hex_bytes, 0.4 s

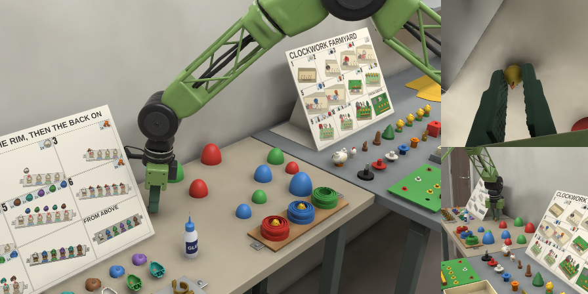R -150 690 993, -12 99 -1, -8 0 100, 18. Base. Camera 699, 1 47 88, 100 -1 0

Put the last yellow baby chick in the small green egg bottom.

79B7FC66E7DB80392BD5F800800800
